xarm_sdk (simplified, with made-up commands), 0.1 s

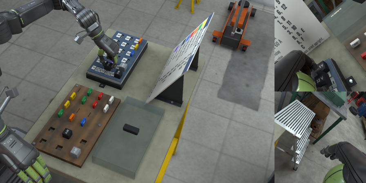R 597 -272 283, 0 0 -100, 100 0 0, 96, tips 15 -12 123, 21 106 124, 4 106 125, -13 107 122, -28 104 102. L 475 370 76, -1 1 -100, -100 -8 0, 11, tips 15 -29 124, 15 -66 125, 7 -45 63, -10 -42 56, -22 -41 51. Camera 1019 -614 1138, -26 63 -73, 89 45 7
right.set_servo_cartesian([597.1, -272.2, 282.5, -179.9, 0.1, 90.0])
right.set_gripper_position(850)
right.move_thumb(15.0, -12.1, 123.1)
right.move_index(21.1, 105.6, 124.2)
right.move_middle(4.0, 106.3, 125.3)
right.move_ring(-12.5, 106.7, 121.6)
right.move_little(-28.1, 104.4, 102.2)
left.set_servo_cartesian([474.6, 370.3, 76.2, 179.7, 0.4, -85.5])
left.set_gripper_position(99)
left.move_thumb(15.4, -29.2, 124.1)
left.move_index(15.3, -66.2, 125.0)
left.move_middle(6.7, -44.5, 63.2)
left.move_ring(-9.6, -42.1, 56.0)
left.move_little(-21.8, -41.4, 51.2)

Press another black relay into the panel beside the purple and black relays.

right.set_servo_cartesian([597.2, -272.2, 282.5, -179.9, 0.1, 90.0])
left.set_servo_cartesian([474.2, 370.6, 63.4, 179.9, 0.2, -85.7])
left.set_gripper_position(0)
left.move_thumb(19.4, -64.3, 108.5)
left.move_index(21.6, -31.7, 109.5)
left.move_middle(6.7, -44.6, 63.2)
left.move_ring(-10.6, -43.0, 56.0)
left.move_little(-21.5, -41.4, 51.1)
